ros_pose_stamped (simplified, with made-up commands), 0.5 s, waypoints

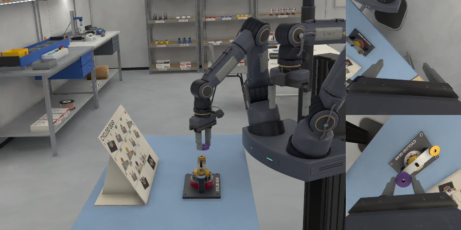R 419 -32 153, 0 -1 -100, 90 43 0, 43. L 311 351 382, 0 0 -100, -31 95 0, 110. Base. Camera 1111 1427 775, -35 -89 -29, -92 38 -5
right_pose: {position: {x: 0.4189, y: -0.0318, z: 0.1528}, orientation: {x: 0.533, y: 0.846, z: -0.003, w: 0.001}}
right_gripper: {position: 0.0427}
left_pose: {position: {x: 0.3111, y: 0.3512, z: 0.3816}, orientation: {x: -0.157, y: 0.988, z: 0.002, w: 0.001}}
left_gripper: {position: 0.1100}
base: {forward: 0.0000, left: 0.0000, turn_left: 0.000}

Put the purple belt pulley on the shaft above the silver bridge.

right_pose: {position: {x: 0.4525, y: 0.0118, z: 0.1320}, orientation: {x: 0.623, y: 0.782, z: 0.002, w: 0.001}}
right_gripper: {position: 0.0391}
left_pose: {position: {x: 0.3114, y: 0.3513, z: 0.3817}, orientation: {x: -0.157, y: 0.988, z: -0.001, w: 0.000}}
base: {forward: 0.0003, left: 0.0003, turn_left: 0.000}
